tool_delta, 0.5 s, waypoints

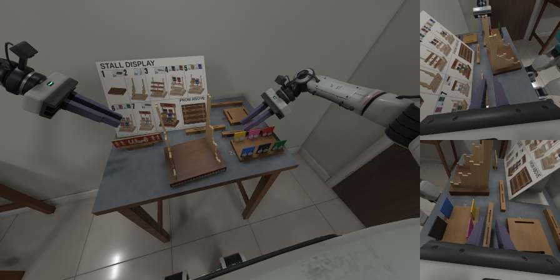R 152 391 466, -71 70 -10, -15 0 99, 32. L -294 273 349, 69 71 16, 23 0 -97, 19. Base. Head -14 46. Camera 1245, 0 72 69, 100 0 0

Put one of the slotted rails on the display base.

R477499521499499501500 E499500
